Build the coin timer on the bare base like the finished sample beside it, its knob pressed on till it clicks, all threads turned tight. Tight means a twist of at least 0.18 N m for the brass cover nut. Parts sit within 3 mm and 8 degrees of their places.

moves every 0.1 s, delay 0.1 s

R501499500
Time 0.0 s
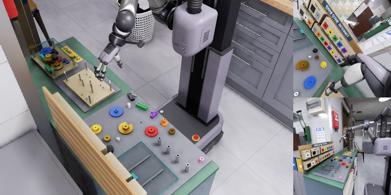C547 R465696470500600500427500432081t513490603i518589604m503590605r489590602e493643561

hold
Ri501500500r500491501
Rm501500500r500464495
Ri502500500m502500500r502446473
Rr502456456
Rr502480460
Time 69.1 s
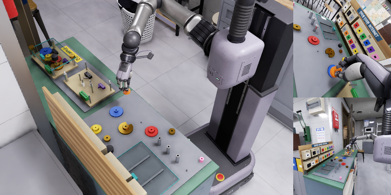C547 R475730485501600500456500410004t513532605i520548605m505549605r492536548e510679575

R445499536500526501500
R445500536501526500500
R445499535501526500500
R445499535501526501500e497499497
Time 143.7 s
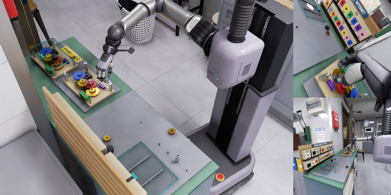C547 R456734500497600499444498417024t512521604i520558605m505558605r492534555e514687580

R548499442500501498500e480473471
R548500442e479470465
R548500442500501498500e478468458
R547500442500501499500e478470452
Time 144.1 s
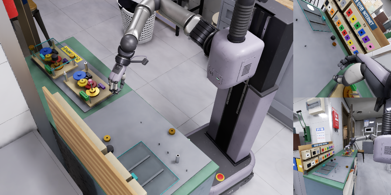C547 R470734482499600500443499418024t512521604i520558605m505558605r492534555e508680572

R547500443
R548500442500501499500
R548500442
R548500442499502499500
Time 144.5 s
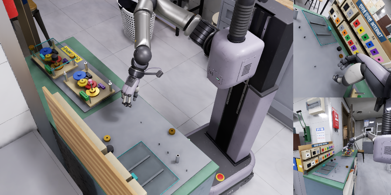C547 R485734464499600500442500419024t512521604i520558605m505558605r492534555e501670555

R548500442
R548500443e499487429
R548499443500501500500e503491429
R548499443
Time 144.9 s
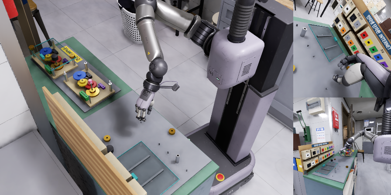C547 R499734445500600500441500420024t512521604i520558605m505558605r492534555e498663533

R549499442500501500500
R549500442
R548502443499501500500e522503433
R545507447499501500500e523509438
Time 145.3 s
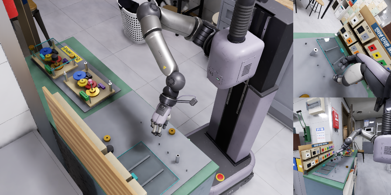C547 R514734427500600501440501420024t512521604i520558605m505558605r492534555e502661511

R537519457
R527529469
R515527483
R507519492
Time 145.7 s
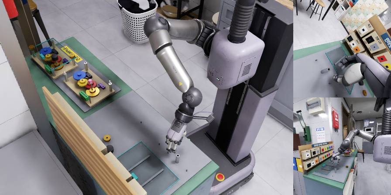C547 R526739412500600500439500421024t512521604i520558605m505558605r492534555e508664493

hold
hold
hold
hold
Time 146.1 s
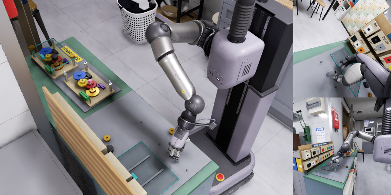C547 R528744410500600500439500421024t512521604i520558605m505558605r492534555e509667489

hold
hold
R500500501
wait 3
R501504501
R501509501
R501513501
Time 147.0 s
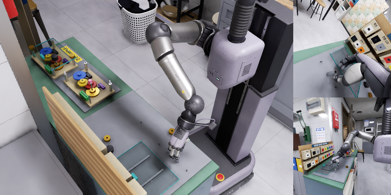C547 R527744410500600500439500421024t512521604i520558605m505558605r492534555e509667489

R500514501t500504500i500496500m500496500
R500512500t500505500i500495500m500495500
R500509500t500505500i500495500m500495500
Rt500504500i500495500m500495500
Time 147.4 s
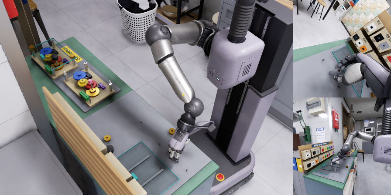C547 R528748411500600500439500421019t512524604i520555605m505555605r492534555e509669488

Rt500504500i500495500m500495500
Rt500504500i500495500m500495500
R501500500t500504500i500494500m500495500
Rt500499500i500499500m500497500
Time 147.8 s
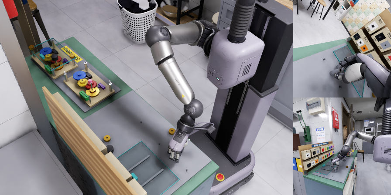C547 R527749410500600500439500421009t512528605i520550606m505549605r492534555e509669488

Rt500504499i499498499m500498499
Rt501509497i499497498m500497498r500500498
Rt501511496i499496498
R501497500t501508498r500500497
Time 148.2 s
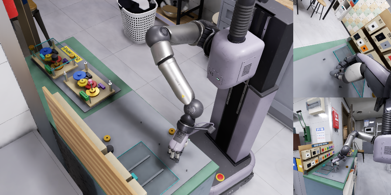C547 R527750410500600500439500421007t513528605i520548605m506548605r492534555e509669487

R500492501
R499476501r500500498e498490509
R497460503r500500498e498482516
R490449509t500508497r500500498e495477526
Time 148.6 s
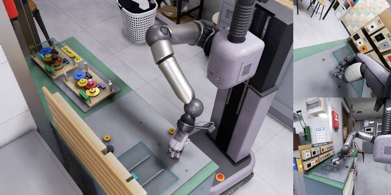C547 R527747411500600500439500421006t513529604i520548605m506548605r492534552e509668488

R481448516m499496498r500500498e492476535
R468456526r500500498e486480544
R458468534r500501498e482487551
R450481540e480495556
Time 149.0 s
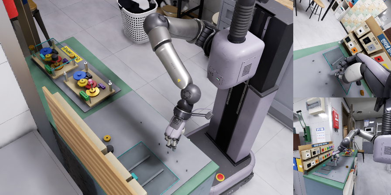C547 R522732415500600500439500421006t513530604i520548605m505548605r492534549e506661498

R446491544e480502559
R444496545t501509497i499495498m500496498r500501499e482507559
R444499546m500495498e485510559
R444499545e489512557
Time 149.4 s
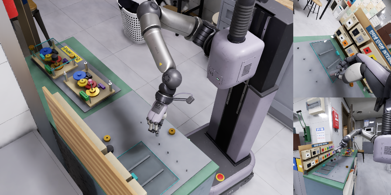C547 R504727430500600500439500421006t513530604i520548605m505548605r492535548e499661521

R444500546r499501499e493513556
R443500546e496516553
R443500546e499516550
R443500545501501500500e501517546
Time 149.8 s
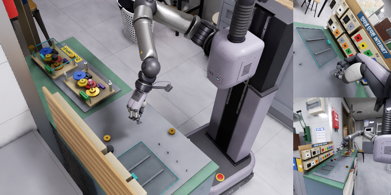C547 R488727443500600500439500421006t513530604i520548605m505548605r491536547e497664535

R443499545e503518542
R444499545
R444500546
R443500546
